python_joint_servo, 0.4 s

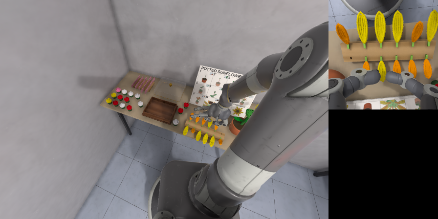R joints 27 15 13 131 -13 37 -87, 445 -95 119, 3 2 -100, 41 91 3, 8, tips 0 -17 158, 30 124 157, 0 14 160, -30 124 157. Torso joints 702. Base. Camera 13 164 812, 58 6 -81, 10 -99 0
arm.servo_j([0.477, 0.269, 0.233, 2.295, -0.233, 0.648, -1.512])
arm.gripper.move(0.008)
arm.move_thumb(0.000, -0.017, 0.158)
arm.move_index(0.030, 0.124, 0.157)
arm.move_middle(0.000, 0.014, 0.160)
arm.move_ring(-0.030, 0.124, 0.157)
torso.move(0.702)
base.move(0.000, 0.000, 0.000)

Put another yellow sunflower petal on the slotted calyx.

arm.servo_j([0.387, 0.332, 0.254, 2.371, -0.227, 0.503, -1.400])
arm.move_ring(-0.030, 0.125, 0.157)
